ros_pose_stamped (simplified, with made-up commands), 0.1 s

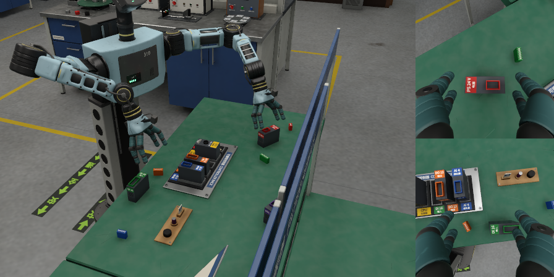R 449 -236 159, 39 11 -92, 26 -96 0, 102, tips 19 -60 131, 19 59 131, -19 59 131, -19 -59 131. L 581 287 104, 48 -9 -87, -20 -98 0, 103, tips 18 59 131, 19 -60 131, -19 -60 131, -19 60 131. Base. Camera 1375 -932 939, -58 61 -54, 73 68 -1
right_pose: {position: {x: 0.4495, y: -0.2361, z: 0.1585}, orientation: {x: -0.970, y: -0.130, z: -0.204, w: 0.027}}
right_gripper: {position: 0.1024}
right_thumb: {thumb_x: 0.0186, thumb_y: -0.0597, thumb_z: 0.1310}
right_index: {index_x: 0.0186, index_y: 0.0590, index_z: 0.1314}
right_middle: {middle_x: -0.0186, middle_y: 0.0590, middle_z: 0.1314}
right_ring: {ring_x: -0.0186, ring_y: -0.0590, ring_z: 0.1314}
left_pose: {position: {x: 0.5814, y: 0.2869, z: 0.1044}, orientation: {x: 0.963, y: -0.097, z: 0.249, w: 0.024}}
left_gripper: {position: 0.1027}
left_thumb: {thumb_x: 0.0185, thumb_y: 0.0594, thumb_z: 0.1310}
left_index: {index_x: 0.0186, index_y: -0.0595, index_z: 0.1313}
left_middle: {middle_x: -0.0186, middle_y: -0.0599, middle_z: 0.1311}
left_ring: {ring_x: -0.0186, ring_y: 0.0598, ring_z: 0.1313}
base: {forward: 0.0000, left: 0.0000, turn_left: 0.000}

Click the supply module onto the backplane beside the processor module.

right_pose: {position: {x: 0.4496, y: -0.2360, z: 0.1585}, orientation: {x: -0.970, y: -0.130, z: -0.204, w: 0.028}}
right_gripper: {position: 0.1027}
right_thumb: {thumb_x: 0.0186, thumb_y: -0.0593, thumb_z: 0.1316}
right_index: {index_x: 0.0186, index_y: 0.0593, index_z: 0.1313}
right_middle: {middle_x: -0.0186, middle_y: 0.0593, middle_z: 0.1313}
right_ring: {ring_x: -0.0186, ring_y: -0.0593, ring_z: 0.1313}
left_pose: {position: {x: 0.5815, y: 0.2866, z: 0.0827}, orientation: {x: 0.964, y: -0.094, z: 0.246, w: 0.025}}
left_thumb: {thumb_x: 0.0185, thumb_y: 0.0599, thumb_z: 0.1318}
left_index: {index_x: 0.0186, index_y: -0.0594, index_z: 0.1314}
left_middle: {middle_x: -0.0186, middle_y: -0.0598, middle_z: 0.1312}
left_ring: {ring_x: -0.0186, ring_y: 0.0597, ring_z: 0.1314}
base: {forward: 0.0001, left: -0.0001, turn_left: 0.000}
